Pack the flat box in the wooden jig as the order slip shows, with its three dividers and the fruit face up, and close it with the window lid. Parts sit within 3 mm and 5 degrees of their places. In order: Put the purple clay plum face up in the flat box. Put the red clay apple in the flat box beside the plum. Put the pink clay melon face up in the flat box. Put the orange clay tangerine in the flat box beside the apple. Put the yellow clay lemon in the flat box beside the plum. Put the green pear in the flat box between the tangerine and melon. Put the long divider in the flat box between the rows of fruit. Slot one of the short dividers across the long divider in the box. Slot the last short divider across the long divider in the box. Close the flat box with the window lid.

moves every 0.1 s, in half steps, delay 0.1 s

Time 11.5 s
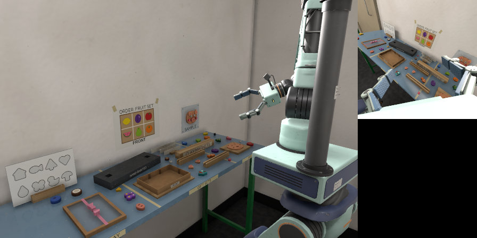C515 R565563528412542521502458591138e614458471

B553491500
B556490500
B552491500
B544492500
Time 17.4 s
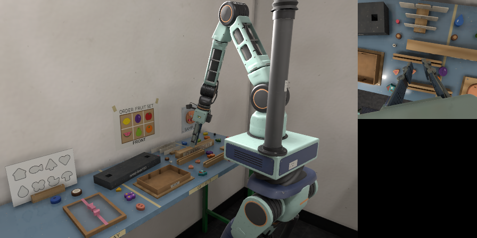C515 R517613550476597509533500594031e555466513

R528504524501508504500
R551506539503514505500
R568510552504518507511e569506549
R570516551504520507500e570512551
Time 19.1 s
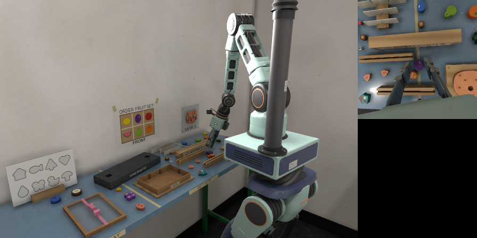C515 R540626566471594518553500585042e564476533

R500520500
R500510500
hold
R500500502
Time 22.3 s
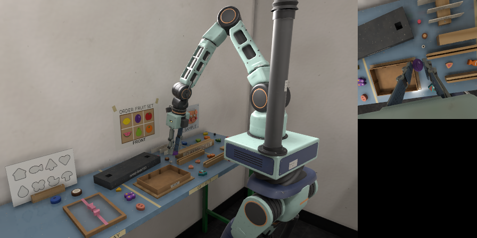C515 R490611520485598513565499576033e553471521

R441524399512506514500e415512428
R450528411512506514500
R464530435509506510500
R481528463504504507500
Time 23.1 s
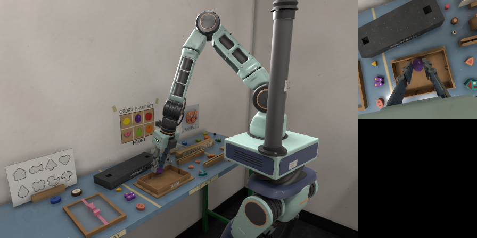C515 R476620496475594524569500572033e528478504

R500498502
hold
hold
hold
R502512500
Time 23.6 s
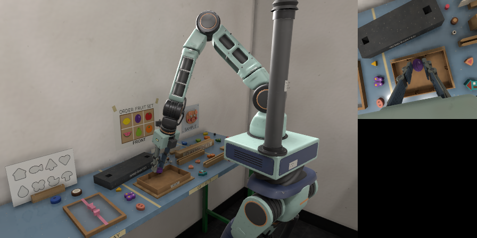C515 R476620496475594524569500572033e528478504

R505522497502502500500
R503528497
R501528498
R502524500
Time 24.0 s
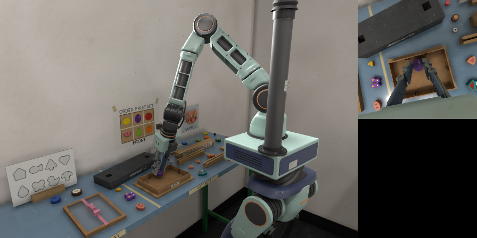C515 R477625496476594525570499572033e524482505

R502518500
R500510500
R500504500500500500503
hold
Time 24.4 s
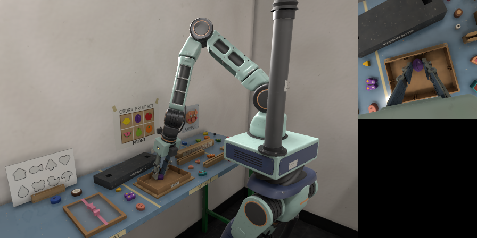C515 R477628496475594525570499572033e522484505

hold
hold
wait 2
R500482500
R500462502
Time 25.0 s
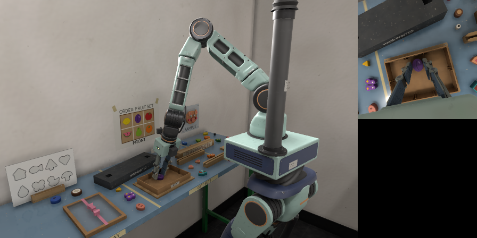C515 R477628496476594525570499572036e523483505

R503450505500504500500
R508448515500510500500
R523452544500528500500
R539460575498548499513
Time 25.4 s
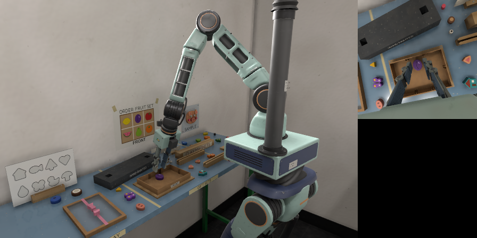C515 R478619497476594526572499569036e530476503

R552470597498558499500
R560478605498562499500
R569486609498564499500
R571490606500562498500
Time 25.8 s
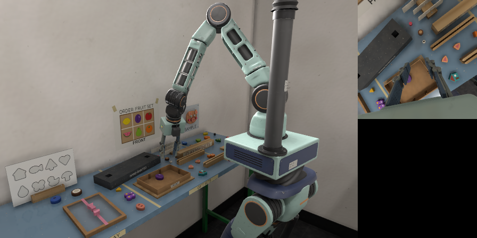C515 R490611519490594531595500530049e542469508

R577494605500560498500
R580496602500556500500
R585496599500554500500
R588496594498552500500
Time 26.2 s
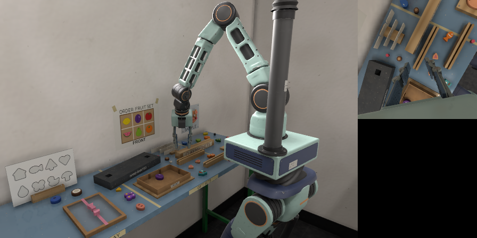C515 R508610542504595531599500486049e550468514

R591498589498552500500e541502535
R595500586500552500500e539504536
R600502583500552500500
R600502575500550500500
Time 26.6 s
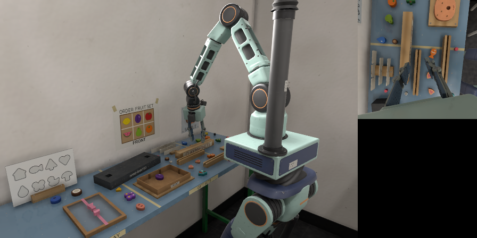C515 R525610559514595527588500453049e557468520

R604504572500550500500
R607504569498552500500
R612506566498554500500
R613506561500556500500
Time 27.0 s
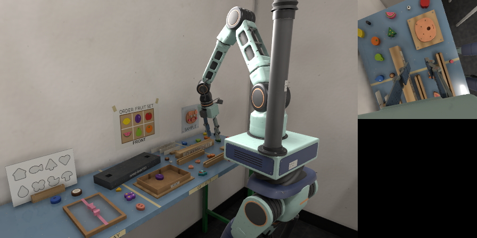C515 R551610576523596517559500420049e569471529

R612508555500558500500
R613510553500560500500
R617514550500562502500
R618518548502564501500
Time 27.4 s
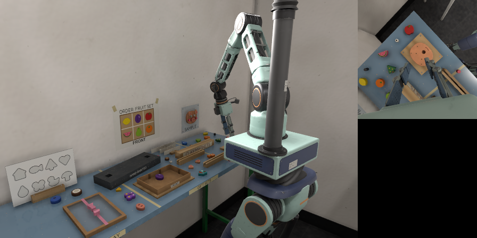C515 R576613588527596504519499402049e579476537

R606520540502560501500e561538539
R595524535500554502500e567542538
R568526525500540500500e553536531
R541526515502524500500e539530524
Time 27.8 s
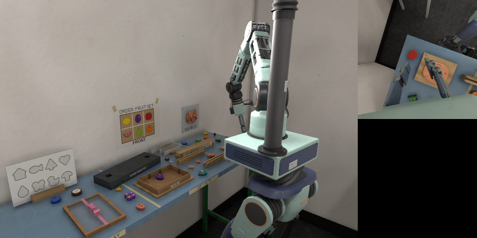C515 R598617596525597493476499403049e592485545

R514516507502510500500e519516510
Re504504501
hold
hold
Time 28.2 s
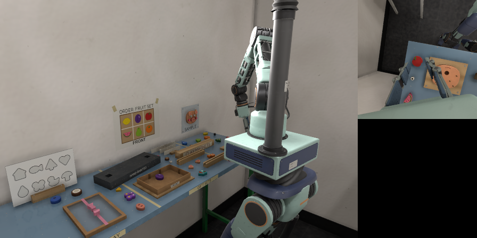C515 R602620597524597492469500405049e595487546

hold
R500514500500498500497
R500526502500496500500
R500532502500496500500
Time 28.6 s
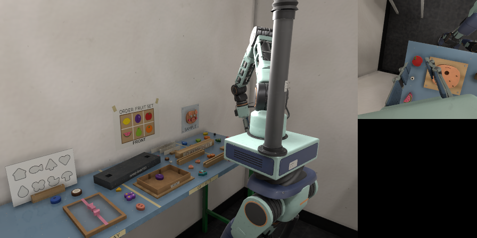C515 R602621598524597492469500405048e594487547

R500530502
R500528500
R500520500
R500510500
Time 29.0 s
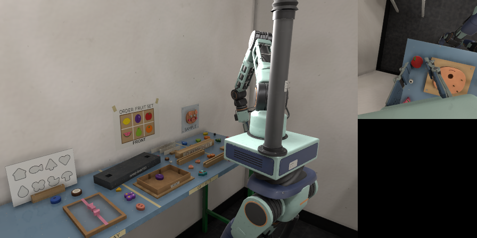C515 R602628598525597492471500404046e594491550

hold
hold
R500500500500498500491
hold
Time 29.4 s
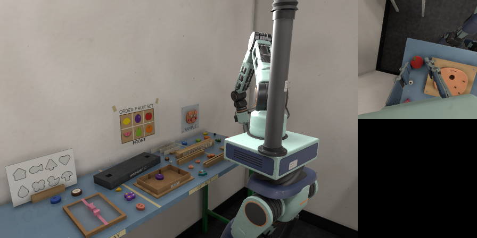C515 R602629598525597493471500404046e594492550

hold
hold
R500498500
R500482500
R495464497
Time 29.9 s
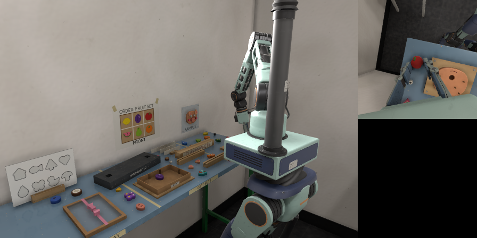C515 R602629598525597493472500404040e594491550

R475452490500488500500
R448450480500476498500
R415456465500462498500
R395464455500452500500
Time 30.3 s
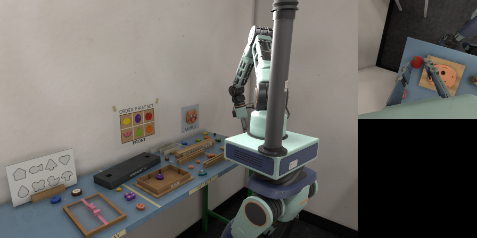C515 R594619595526597496484500401040e589482543

R383474448500448500500
R384482444498452500500
R383488442498452500500
R385490439500454500500
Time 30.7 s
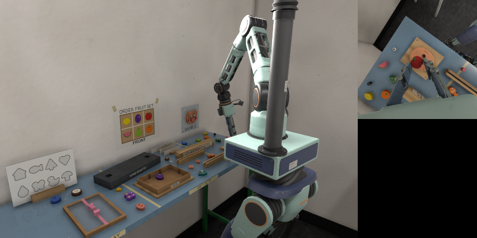C515 R569613583525597506521500402040e577474534

R385494433500456500500e453486476
R387496430498456500500
R390496428498456500500
R391498421498458500500
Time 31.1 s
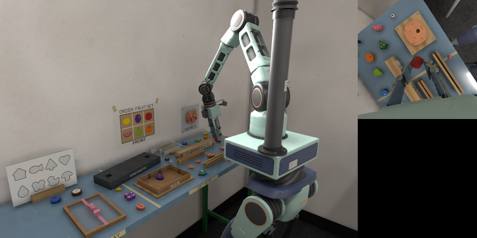C515 R544612569523596514553500415040e566472529

R396500416498458500500
R401500413498458500500
R407502411500460500500
R407504405500458502500
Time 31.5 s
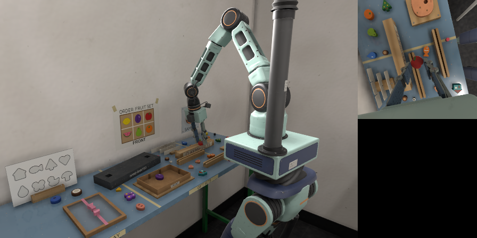C515 R521612551517596520577500436040e554471523

R412506400499458502500e454508478
R418506396498456500500e454512480
R426510396498454500500
R427512394498454500500
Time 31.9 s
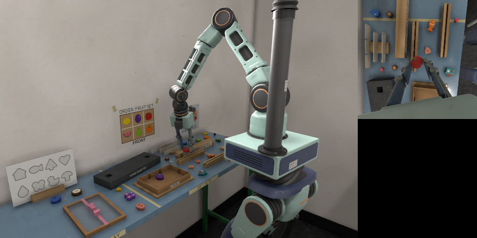C515 R505613532511596525592500460040e546473519

R436516394500454500500
R447522406500458500500
R463526433499470502500
R478526460499482502500
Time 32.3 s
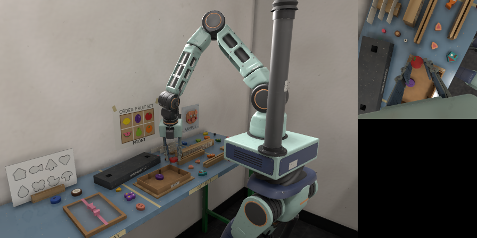C515 R491617510503596527600499493040e534477512

R492516483498490500500
hold
hold
R500500500
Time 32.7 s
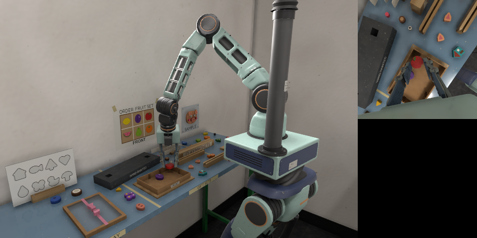C515 R488620504500596527600499503040e530480511

hold
hold
hold
R500512500500502500500
R498524499
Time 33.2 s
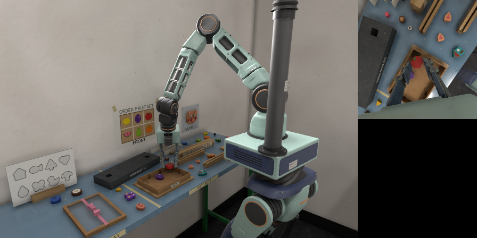C515 R488620504500596526600500502040e530480511

R498530499500502502500
R498530499
R500524500
R500520502
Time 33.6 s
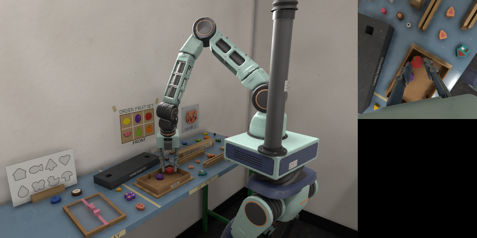C515 R487627504499596527600500501040e525484511

hold
R500502502500500500503
hold
hold
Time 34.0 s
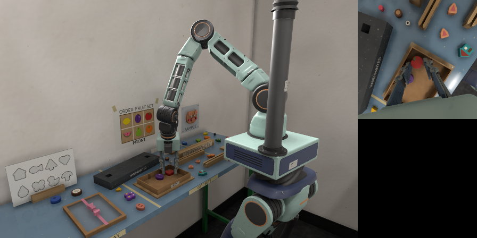C515 R487628504499596527600500501040e524485511

R500500500
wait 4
R500482500e512492507
R500464500
R502452508
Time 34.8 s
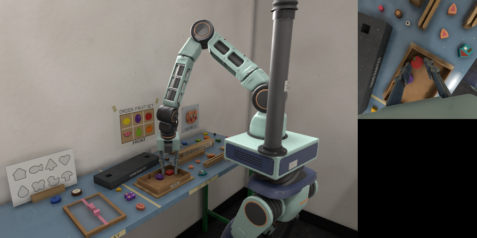C515 R487626504499596527600500501043e527483512

R506448517
R514452550504496499500
R524460583506494499494
R535472605506494501500
